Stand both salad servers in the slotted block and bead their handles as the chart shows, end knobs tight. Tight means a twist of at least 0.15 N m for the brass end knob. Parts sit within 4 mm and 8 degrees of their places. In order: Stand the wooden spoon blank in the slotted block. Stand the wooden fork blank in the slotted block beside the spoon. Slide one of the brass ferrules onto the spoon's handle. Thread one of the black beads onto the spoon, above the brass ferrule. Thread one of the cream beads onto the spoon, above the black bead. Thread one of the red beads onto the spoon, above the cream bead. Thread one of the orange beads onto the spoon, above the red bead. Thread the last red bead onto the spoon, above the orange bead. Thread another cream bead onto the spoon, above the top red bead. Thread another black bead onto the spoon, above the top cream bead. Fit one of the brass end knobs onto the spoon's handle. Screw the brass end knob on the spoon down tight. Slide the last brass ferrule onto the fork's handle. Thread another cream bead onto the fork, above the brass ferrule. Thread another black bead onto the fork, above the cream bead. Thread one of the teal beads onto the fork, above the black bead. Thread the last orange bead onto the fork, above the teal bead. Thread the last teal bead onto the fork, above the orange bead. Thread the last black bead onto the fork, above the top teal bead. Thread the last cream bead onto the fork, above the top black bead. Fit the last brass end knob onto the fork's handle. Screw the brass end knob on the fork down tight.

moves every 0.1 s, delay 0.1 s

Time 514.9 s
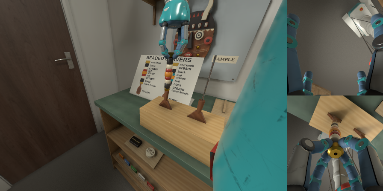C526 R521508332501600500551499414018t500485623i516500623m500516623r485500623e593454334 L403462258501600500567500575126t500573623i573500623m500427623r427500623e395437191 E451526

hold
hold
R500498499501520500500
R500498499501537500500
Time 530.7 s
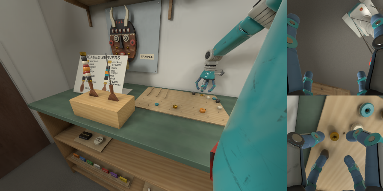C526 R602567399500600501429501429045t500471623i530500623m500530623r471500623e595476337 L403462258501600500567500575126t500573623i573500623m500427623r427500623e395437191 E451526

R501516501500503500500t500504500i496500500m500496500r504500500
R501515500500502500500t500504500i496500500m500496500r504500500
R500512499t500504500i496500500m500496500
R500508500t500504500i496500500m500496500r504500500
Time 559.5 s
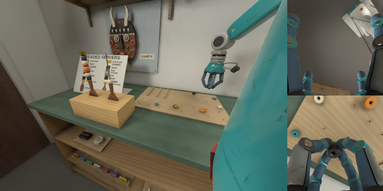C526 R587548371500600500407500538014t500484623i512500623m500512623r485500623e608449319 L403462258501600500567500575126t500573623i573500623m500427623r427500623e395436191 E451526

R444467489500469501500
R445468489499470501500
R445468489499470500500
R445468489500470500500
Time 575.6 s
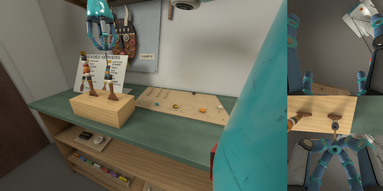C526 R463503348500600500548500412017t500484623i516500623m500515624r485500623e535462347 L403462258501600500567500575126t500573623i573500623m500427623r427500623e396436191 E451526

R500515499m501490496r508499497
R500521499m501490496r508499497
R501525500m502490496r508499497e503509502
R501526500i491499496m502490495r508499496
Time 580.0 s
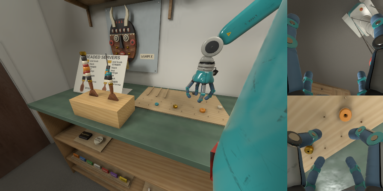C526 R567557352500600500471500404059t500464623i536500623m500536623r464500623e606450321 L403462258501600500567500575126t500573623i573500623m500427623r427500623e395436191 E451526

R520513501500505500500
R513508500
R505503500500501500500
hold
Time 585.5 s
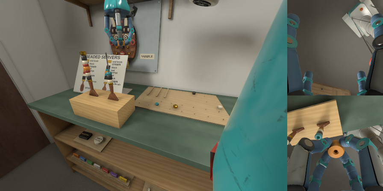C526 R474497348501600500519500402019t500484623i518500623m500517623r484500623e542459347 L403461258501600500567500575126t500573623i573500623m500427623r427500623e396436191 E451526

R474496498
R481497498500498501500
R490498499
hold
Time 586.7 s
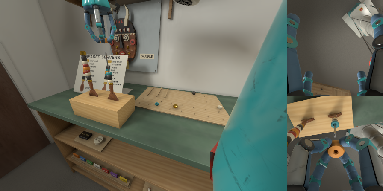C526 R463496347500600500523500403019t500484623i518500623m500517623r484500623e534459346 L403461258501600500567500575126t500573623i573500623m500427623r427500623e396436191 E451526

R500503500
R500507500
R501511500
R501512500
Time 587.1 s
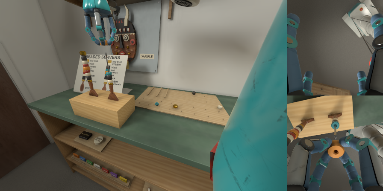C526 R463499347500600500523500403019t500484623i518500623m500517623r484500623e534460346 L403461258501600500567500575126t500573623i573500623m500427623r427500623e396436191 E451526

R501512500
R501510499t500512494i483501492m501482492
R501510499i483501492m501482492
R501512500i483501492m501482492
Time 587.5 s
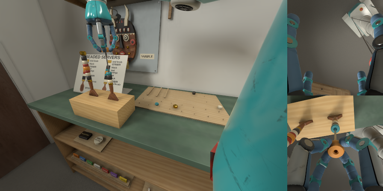C526 R463504347500600500523500403019t500484623i518500623m500517623r484500623e534462347 L403461258501600500567500575126t500573623i573500623m500427623r427500623e396436191 E451526

R500517500i483501492m501482491
R501521499i483501492m501482491
R501523499i483501492m501482491
R501524500i483501492m501482491
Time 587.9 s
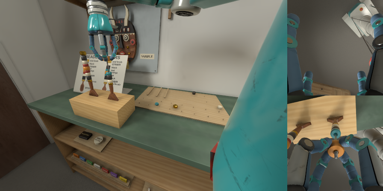C526 R463513347500600500523500403019t500484623i518500623m500517624r484500623e535466347 L403461258501600500567500575126t500573623i573500623m500427623r427500623e396436191 E451526

R501521500m501482491
R501516499m501482491r516501492
R500508499m501482491r516501492
Rm501482491r516501492
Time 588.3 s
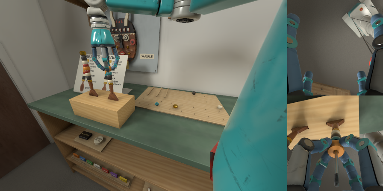C526 R463522348500600500523500403019t500484623i518500623m500517624r484500623e535470348 L403461258501600500567500575126t500573623i573500623m500427623r427500623e396436191 E451526

Rm501482491r516501492
Rm501482491r516501492
Rt500509496i487501494m501486494r512501494
Rt500503498i495500498m500495498r504500498
R501496500t500499500i501500500m500501500r499500500
R501490500t500498500i502500500m500502500r498500500
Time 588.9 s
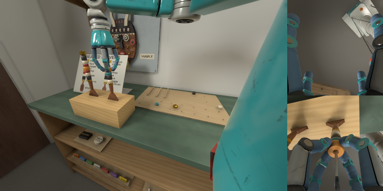C526 R463522348500600500523500403021t500483623i518500624m500517624r484500623e535471348 L403461258501600500567500575126t500573623i573500623m500427623r427500623e396436191 E451526

R501483499t500497500i503500500m500503500r497500500
R501475499t500496500i504500500m500504500r496500500
R501467499t500489500i511500500m500511499r489500500
R502459500t500486500i513500500m500514499r485500500
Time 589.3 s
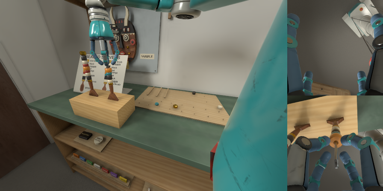C526 R463514348500600500523500403028t500479623i522500624m500521624r480500623e535468348 L403461258501600500567500575126t500573623i573500623m500427623r427500623e396436191 E451526

R506456503500501500500e501478497
R517464514500504500500e513480499
R529476526500507500500
R537488533500509500500
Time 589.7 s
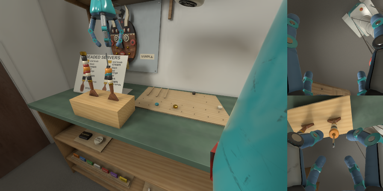C526 R468498352500600500519500402053t500466623i533500624m500533623r467500623e537460347 L403462258501600500567500575126t500573623i573500623m500427623r427500623e396436191 E451526

R538499533500510500500
R536516527500509500500
R532530519500508500500
R528538511500508500500
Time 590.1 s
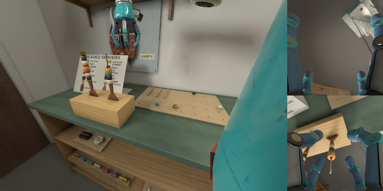C526 R484502365500600500505500400054t500466623i534500624m500534623r466500623e551460348 L403462258501600500567500575126t500573623i573500623m500427623r427500623e396436191 E451526

R525541506500509500500
R525543502500509500500
R526545501500509500500
R526545500500509500500
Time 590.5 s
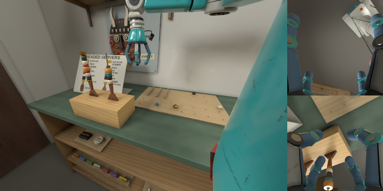C526 R496523368500600500490500400054t500466623i534500624m500534623r466500623e566467348 L403462258501600500567500575126t500573623i573500623m500427623r427500623e396436191 E451526

R526545500500509500500
R527545500500509500500
R527544500500509500500
R525542501501509500500
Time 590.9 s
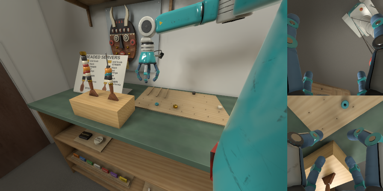C526 R506541368500600500478500402055t500466623i534500624m500534623r466500623e572471347 L403462258501600500567500575126t500573623i573500623m500427623r427500623e396436191 E451526

R523540501501508500500
R521535500500507500500
R518529500500506500500
R514522500500505500500
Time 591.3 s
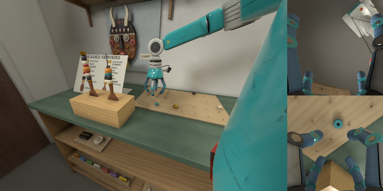C526 R516557368501600500467500406055t500466623i534500624m500534623r466500623e578475345 L403462258501600500567500575126t500573623i573500623m500427623r427500623e396436191 E451526

R510516500500503501500
R506508500
hold
hold
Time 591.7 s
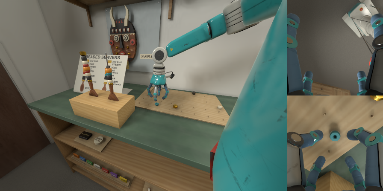C526 R519564368500600500464500407055t500466623i534500624m500534623r466500623e580478345 L403462258501600500567500575126t500573623i573500623m500427623r427500623e395436191 E451526

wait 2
R499505499t500505500i494500500m500496500r504500500e495501502
R499512499500500499500t500506500m500495500r505500500
R499516500t500506500i494500500m500495500r505500500
R500517499t500506500i494500500m500495500r505500500
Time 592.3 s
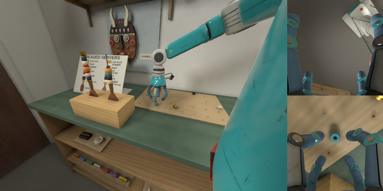C526 R519566368500600500464500407049t500470623i531500624m500532623r468500623e578479345 L403462258501600500567500575126t500573623i573500623m500427623r427500623e395436191 E451526

R501515499t500506500i494500500m500495500r505500500
R501512499t500506500i493500500m500495500r505500500
R501508500t500506500i493500499m500495500r505500500
R500505500t500506500i493500499m500495500r505500500
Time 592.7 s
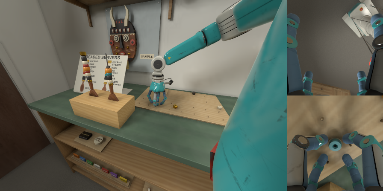C526 R519574368501600500464500407034t500478623i523500624m500526623r475500623e576483346 L403462258501600500567500575126t500573623i573500623m500427623r427500623e395436191 E451526

Rt500506500i494500500m500495500r505500500
Rt500506500i495500500m500495500r505500500
R501500499t500506500i495500500m500495500r505500500
Rt500506500i494500500m500495500r505500500
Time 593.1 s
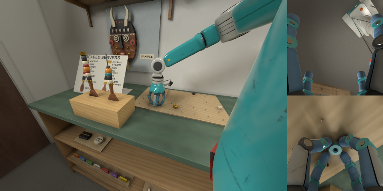C526 R519575368501600500464500407023t500484624i517500624m500521623r479500623e576483346 L403462258501600500567500575126t500573623i573500623m500427623r427500623e395436191 E451526

Rt500506500i494500500m500495500r505500500
Rt500501500i499500500m500499500r503500500
Rt500505497i494500496m500494497r506500497
Rt500507495i490500494m500490495r509500495
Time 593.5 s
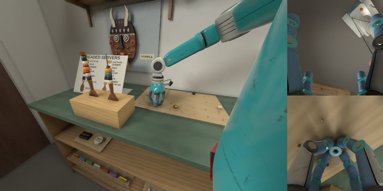C526 R519575369501600500464501407018t500487625i514500625m500519624r482500624e576483346 L403462258501600500567500575126t500573623i573500623m500427623r427500623e395436191 E451526

hold
R500499499
R501497500i491500496
R500491500
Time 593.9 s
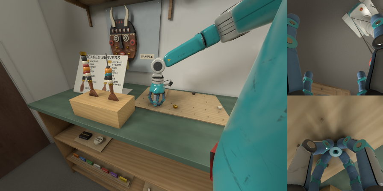C526 R519575368501600500464500407017t500488623i514500623m500518623r483500623e576483346 L403462258501600500567500575126t500573623i573500623m500427623r427500623e395436191 E451526

R500484499
R498475498
R495468498
R488462495500498500500
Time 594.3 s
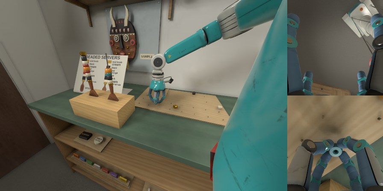C526 R518569368501600500464500407017t500488623i514500623m500518623r483500623e577480346 L403462258501600500567500575126t500573623i573500623m500427623r427500623e395436191 E451526

R482458492500496500500
R477456490500495500500
R473455490500495500500
R471454489500495500500
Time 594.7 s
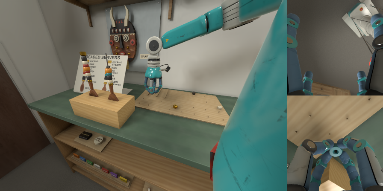C526 R511552365500600500468501405017t500488623i514500623m500518623r483500623e576474346 L403462258501600500567500575126t500573623i573500623m500427623r427500623e395436191 E451526

R471453488500494500500
R471454488500494500500
R471454488500495500500e478485503
R471454488499495500500e474486503
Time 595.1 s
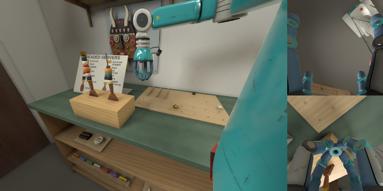C526 R496530360500600501477501403017t500488623i514500623m500518623r483500623e566468348 L403462258501600500567500575126t500573623i573500623m500427623r427500623e395437191 E451526

R471453488500494500500e473487502
R472454488500494500500
R472455488500495500500
R470459488500494500500
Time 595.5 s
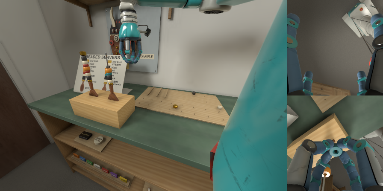C526 R484510355500600500485500401017t500488623i514500623m500518623r483500623e553462348 L403462258501600500567500575126t500573623i573500623m500427623r427500623e396436191 E451526

R469465488500493500500
R469475487500495500500
R471484488500497500500
R476492490500498501500
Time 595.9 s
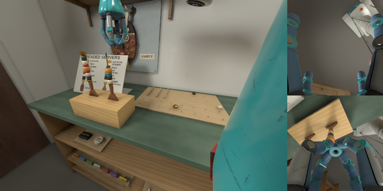C526 R472498351500600500493500400017t500488623i514500623m500518623r483500623e542459347 L403462258501600500567500575126t500573623i573500623m500427623r427500623e396436191 E451526

R482495492
R490498495
hold
hold
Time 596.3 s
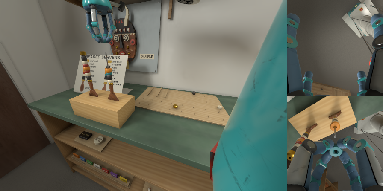C526 R463496348500600500495500400017t500488623i514500623m500518623r483500623e534458346 L403462258501600500567500575126t500573623i573500623m500427623r427500623e396436191 E451526

hold
R502503501
R503508502501499500500
R503511501
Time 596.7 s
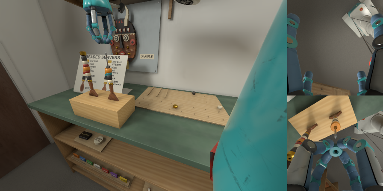C526 R463497348500600500495500400017t500488623i514500623m500518623r483500623e534459346 L403462258501600500567500575126t500573623i573500623m500427623r427500623e396436191 E451526

R502513501500500500500
R502512500
R501511500
R501512499
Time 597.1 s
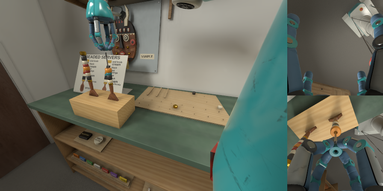C526 R464503348500600500495500400017t500488623i514500623m500518623r483500623e535461347 L403462258501600500567500575126t500573623i573500623m500427623r427500623e396436191 E451526

R501515499
R501519500
R501523500
R501522499
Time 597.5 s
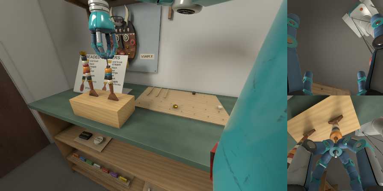C526 R464511349500600500495500400017t500488623i514500623m500518623r483500623e536464347 L403462258501600500567500575126t500573623i573500623m500427623r427500623e396436191 E451526

R500518499
R500510499t500506498
hold
hold
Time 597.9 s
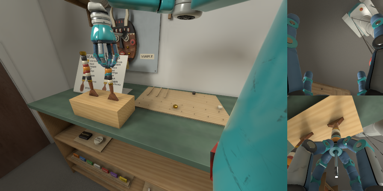C526 R464518348500600500495500400017t500488623i514500623m500518623r483500623e536468348 L403462258501600500567500575126t500573623i573500623m500427623r427500623e396436191 E451526

hold
R501497500t500505498i493500497m500493497r506500498
R501496500t500502499i498500499m500498499r502500499
R501490499t500499500i501500500m500501500r499500500
R501482499t500498500i502500500m500502500r498500500
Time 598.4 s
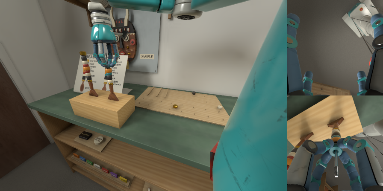C526 R464518349500600500495500400017t500488624i514500623m500518623r483500623e536468348 L403462258501600500567500575126t500573623i573500623m500427623r427500623e396436191 E451526

R501473499t500496500i503500500m500503500r497500500
R502465500t500496500i504500500m500504500r496500500
R509461503500502500500t500487500i512500500m500511500r488500500
R519461508500504500500t500483499i516500500m500515500r484500500
